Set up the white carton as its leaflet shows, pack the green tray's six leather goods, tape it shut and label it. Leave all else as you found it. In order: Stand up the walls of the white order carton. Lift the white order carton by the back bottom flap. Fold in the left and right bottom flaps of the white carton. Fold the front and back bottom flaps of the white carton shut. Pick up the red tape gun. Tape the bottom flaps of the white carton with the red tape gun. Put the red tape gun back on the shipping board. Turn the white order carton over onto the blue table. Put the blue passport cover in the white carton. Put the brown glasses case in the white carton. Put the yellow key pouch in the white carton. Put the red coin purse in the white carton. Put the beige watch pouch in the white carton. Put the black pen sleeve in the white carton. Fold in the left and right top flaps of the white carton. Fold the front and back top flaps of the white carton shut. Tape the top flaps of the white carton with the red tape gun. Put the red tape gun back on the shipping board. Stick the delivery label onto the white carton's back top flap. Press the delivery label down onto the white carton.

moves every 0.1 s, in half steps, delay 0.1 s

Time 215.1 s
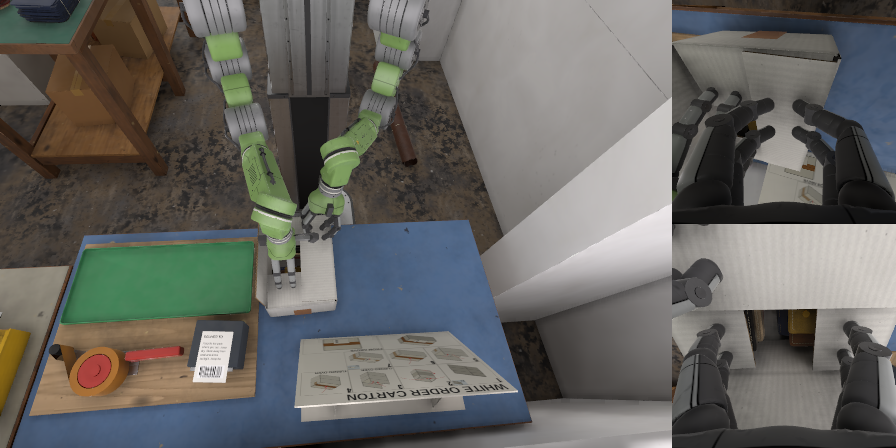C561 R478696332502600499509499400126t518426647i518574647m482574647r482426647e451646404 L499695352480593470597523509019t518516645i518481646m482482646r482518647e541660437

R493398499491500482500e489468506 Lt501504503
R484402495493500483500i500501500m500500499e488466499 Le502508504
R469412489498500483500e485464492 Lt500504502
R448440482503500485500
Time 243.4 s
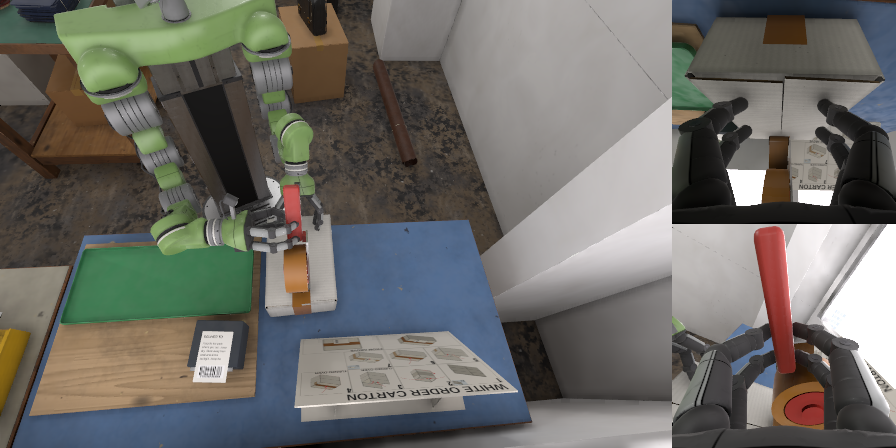C561 R486652334600500508507450414015t518483645i518514645m482517646r482486646e395703379 L488692356505579439599502511075t519543647i518453647m482452647r482548647e469704438

R497502549i498461474m498458472r498535479e494514532 L577494514491482509500t499504500
R496502548i498461474m498458473r498535479e491512530 L583500515492482511500t499505500i500499499
R496502536i498461474m498458472r498535479 L580502515490482512500
R499502519i498461474m498458472r498535479 L573504514490480512500t500502500
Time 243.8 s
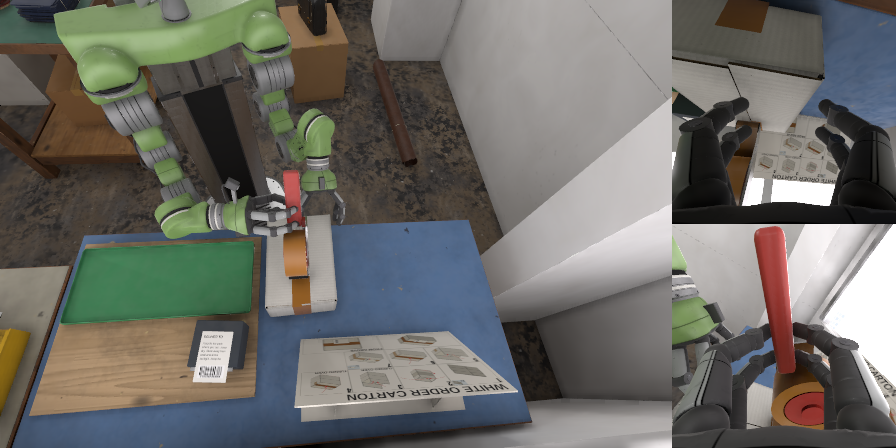C561 R485653342600500508507450414015t518483645i518514645m482517646r482486646e393706384 L503692359507576435597510522078t518547647i518453647m482452647r482548647e474705439

Ri498461474m498458472r498535479 L554506512487478514500
Rt502529484i498461474m498458473r498535480 L526512511485478519500
Ri498461474m498458473r498535480 L506514511489484517500
Ri498461474m498458473r498535480 L499506507493492508500
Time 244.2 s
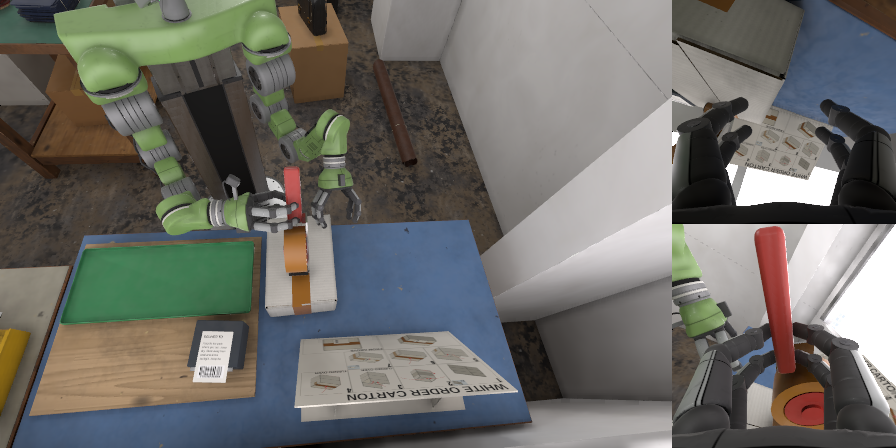C561 R485653344600500508507450414015t518483645i518514646m482517646r482486646e393706385 L513694361508570429590525535080t518548647i518452647m482452647r482548647e477709444

R497502499503500501500t501529484i498461474m498458472r498535479
Ri498461474m498458472r498535479
Ri498461474m498458472r498535479
Ri498461474m498458473r498535480
Ri498461474m498458473r498535480
Ri498461474m498458472r498535480 L496500500
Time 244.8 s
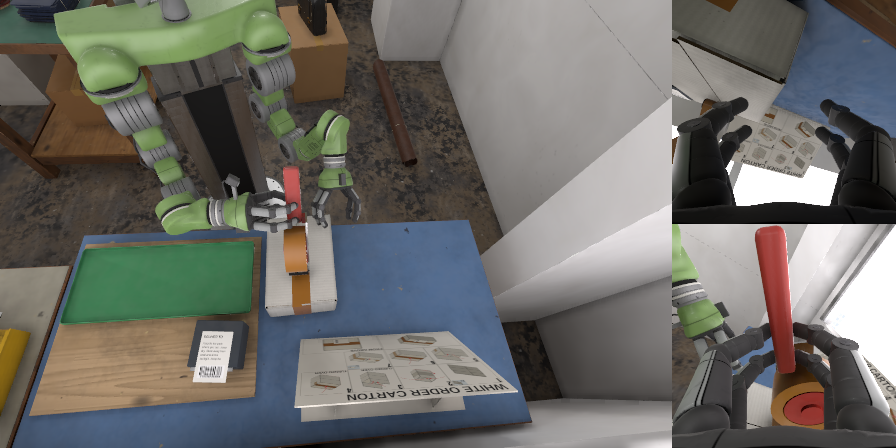C561 R485653344600500509507450414015t518483645i518514645m482517646r482486646e393706385 L513694361508569428590526536080t518548647i518452647m482452647r482548647e476710444

Ri498461474m498458472r498535480
Ri498461474m498458472r498535480
R500502500i498461474m498458472r498535480
Ri498461474m498458472r498535480
R499502503i498461474m498458472r498535480e504510495 L498500501501498502500
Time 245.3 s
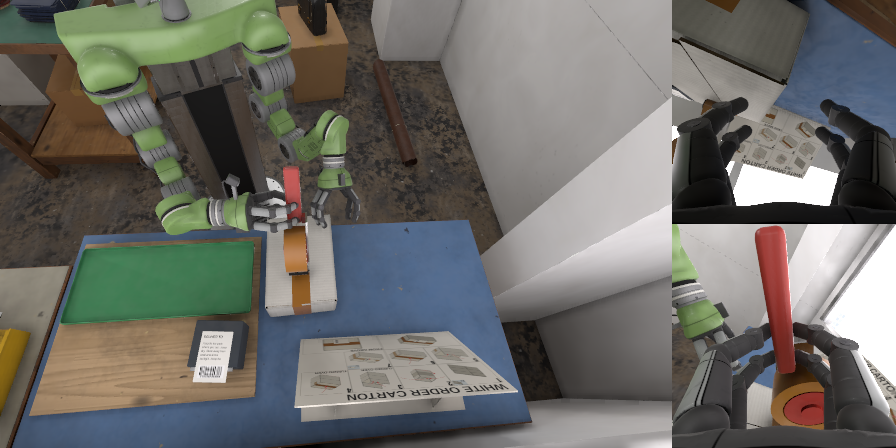C561 R485653344600500508507450414015t518483645i518514645m482517646r482486646e393706385 L512694361508569428590526536080t518548647i518452647m482452647r482548647e476710444

R497504520500500500500i498461474m498458472r498535480e498514510 L498506505494492510500
R495506539497500499500i498461474m498458472r498535480 L497514508487484518500
R494506553496500500500i498461474m498457472r498535480 L498520513484482522500
R496508556496500500500i498461474m498458472r498535480 L499524512484484522500
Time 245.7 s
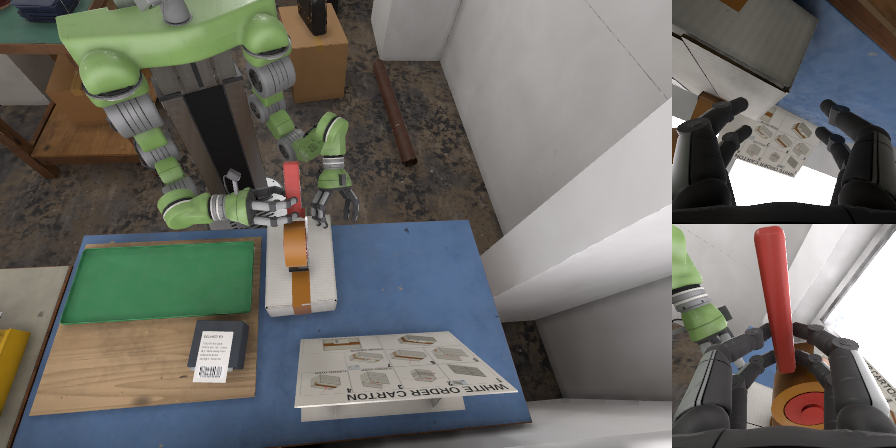C561 R484653351600500508507446416015t518483645i518514645m482517646r482486646e392709390 L512697362508565424583538541080t518548647i518452647m482452647r482548647e474714448

R496510556495500498500i498461474m498458472r498535480 L498532505489490517500
R495510555493498499500i498461474m498458472r498535480 L498536501492496511500
R496510552494498501500i498461474m498458472r498535480 L498524501
R495510555496500500500i498461474m498457472r498535480 L498516501501500502500
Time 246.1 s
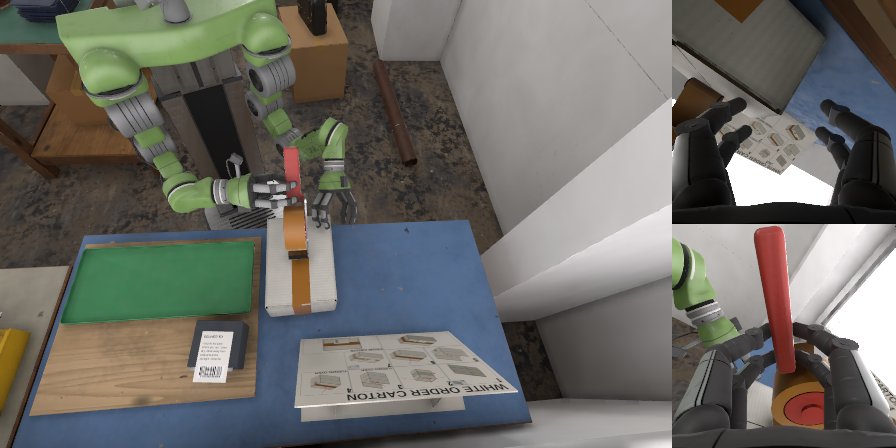C561 R483655362600500508507440420015t518483645i518514645m482517646r482486646e389713397 L512701363505560420576549542084t518548647i518448646m482452647r482548647e471718453

R495510555495500498500i498461474m498457472r498534480 Li500504501
R494510553495498498500i498461475m498457472r498534481 L497510499i500506501
R494512553493498499500i498461475m498457472r498534481 L497510499i500507501
R496512552493500499500i498461474m498457472r498534481 Li500508501
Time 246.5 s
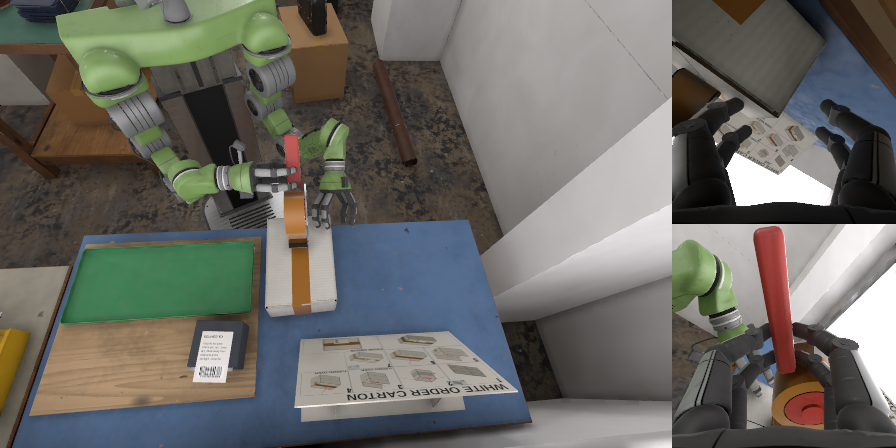C561 R482657374600500508506435425015t518483645i518514645m482517646r482486646e386716405 L512702363505559420575551542085t518548647i518447646m482452647r482548647e471718453

R496514552491500500500i498461474m498457472r498534481 Li500509502
R494518553491498500500i498461475m498457472r498534481 Li500510502
R493518551490498498500i498461475m498457472r498534481
R495518550490500498500i498462475m498457472r498534481 Li500511501
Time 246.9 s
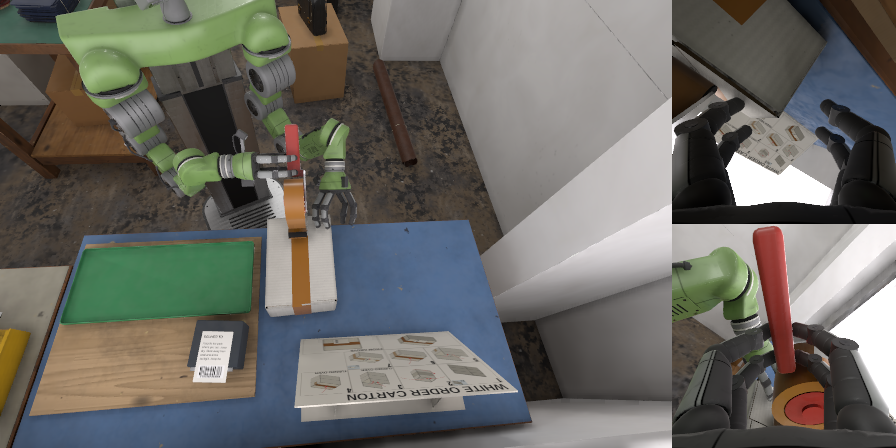C561 R481660384600500508506428430015t518483645i518514645m482517646r482486646e382719410 L512702363505559420575551542084t518548647i518448646m482452647r482548647e471718453

R495518550491500500500i498462475m498457472r498534481 Li500511501
R496518552491498500500i498462475m498457472r498534481 Li500512501
R496518552490498498500i498462475m498457472r498534481
R495516550490500498500i498462475m498457472r498534481 Li500513501
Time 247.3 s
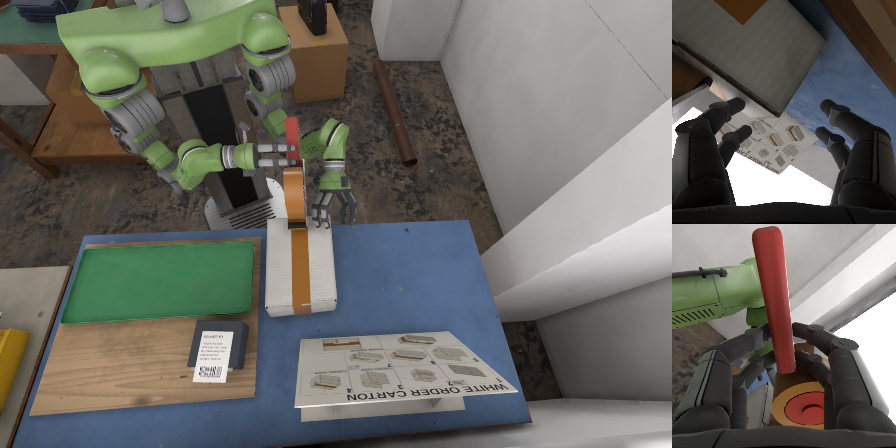C561 R480664396600500508505421439015t518483645i518514645m482517646r482486646e374722417 L512701363504559420575551542084t518548647i518449647m482452647r482548647e471718453

R496516548493500499500i498462475m498457472r498534481
R496516545493498499500i498462475m498457472r498534481 Li500514500
R497514542493498499500i498462475m498457472r498534481 Li500514500
R496514540493500499500i498462475m498457472r498534481 Li500515500
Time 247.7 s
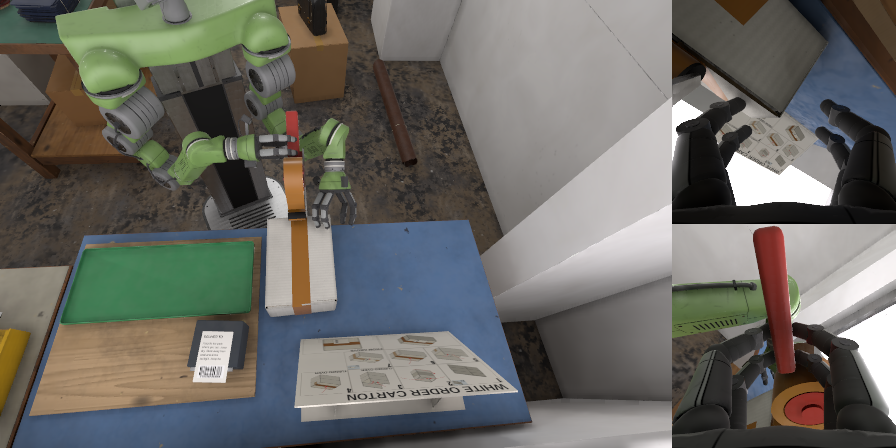C561 R479668406600500508504416447015t518483645i518514645m482517646r482486646e368723420 L512701363504559420575551542083t518548647i518449647m482452647r482548647e471718453

R498512539491500500500i498462475m498457472r498534481
R496508536490498498500i498461475m498460473r498539478 Li500515500
R498510526490498498500i498462475m498462473r498541476 Li500516500
R499512512493500499500i498462475m498462473r498541476
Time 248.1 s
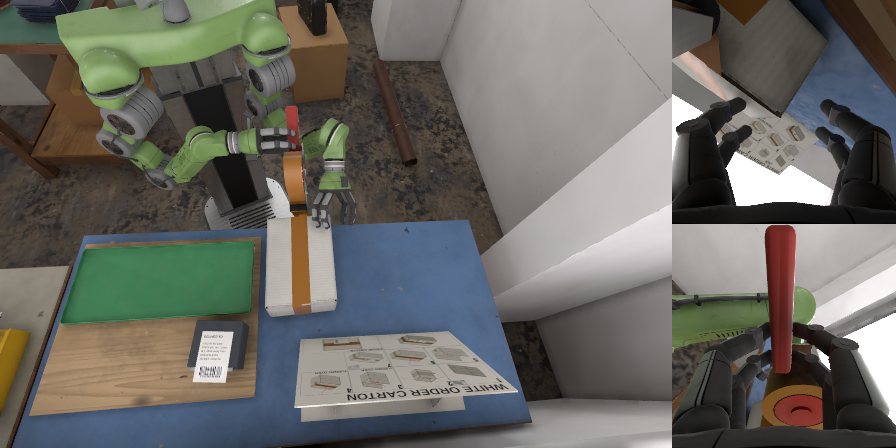C561 R479671413600500509504412452015t519483645i518514645m482513645r482482647e363724421 L512701363504559419575551541083t518548647i518450647m482452647r482548647e471718453

R500508491495500498500i498462475m498462473r498541476
R501502472495500498500i498462476m498462474r498541477 Li500517500
R502500465i498462476m498462474r498541477
R504500464i498462476m498462474r498541477
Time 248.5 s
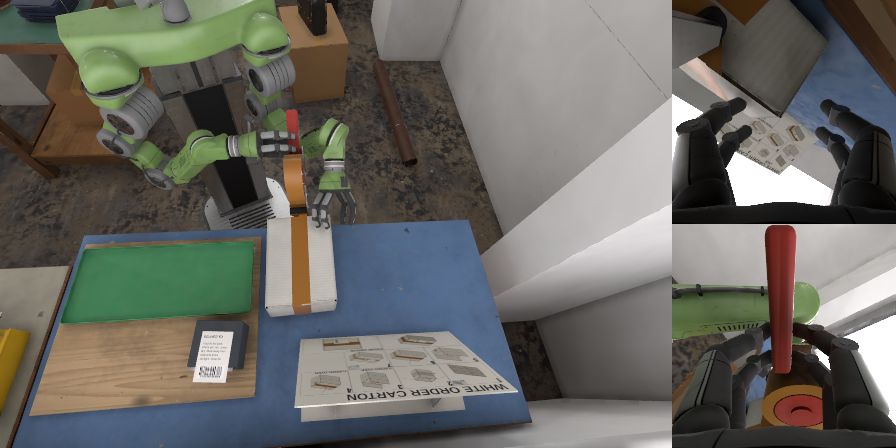C561 R479672410600500508504411454015t519483645i518514645m482513645r482482647e363725421 L512701363504559419575551542082t518548647i518450647m482452647r482548647e471718453

R503502467i498462475m498462474r498541476 Li500518500
R502506470i498461475m498463474r498541476
R501510472t499529484i498461475m498464475r498543476 Li500518499
R501514477494502501500i498461475m498466476r498544475 Li500519499
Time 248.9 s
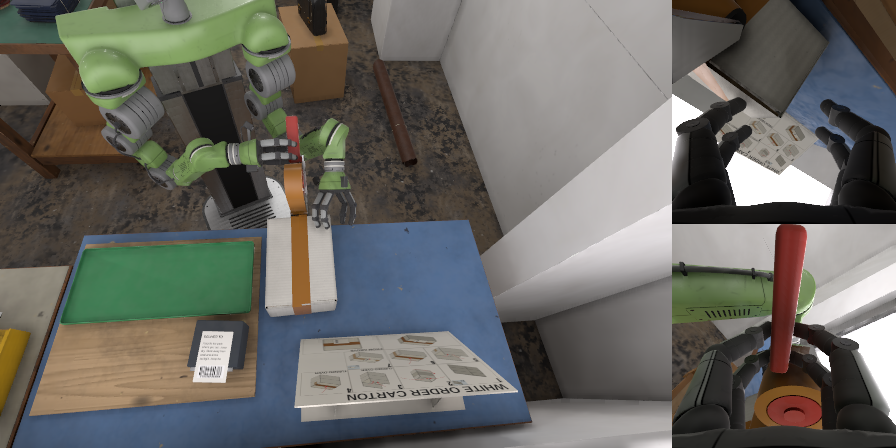C561 R480673404600500509504412453015t520484645i518515645m482510644r482479647e365725422 L512701363504559419575551542082t518548647i518450647m482452647r482548647e471718453

R501512481i499461475m499467477r499545475
R502510486i499461475m499468478r499546474 Li500519499
R502506490i499460475m499469478r499547474
Li500520499
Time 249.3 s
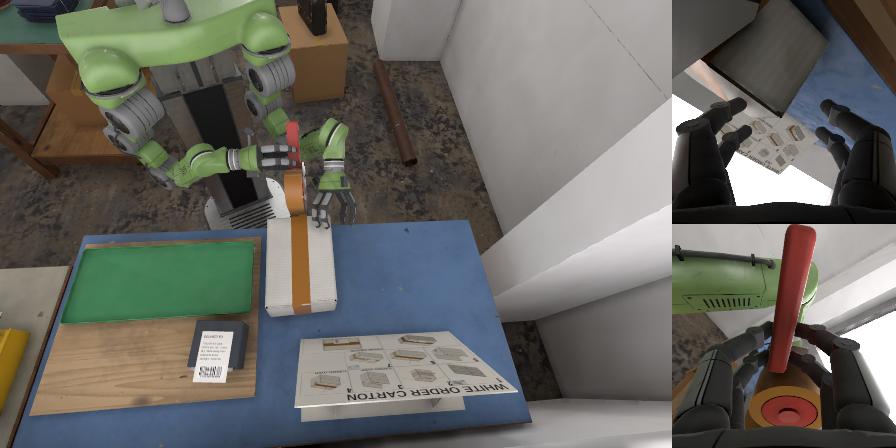C561 R480676401600500509504412452015t521485645i518516645m482509644r482477648e366726422 L511701363505559419575551542082t518548647i518450646m482452647r482548647e471718453

hold
hold
R499500512
R499498528 Li500521499
R496490545493500499500
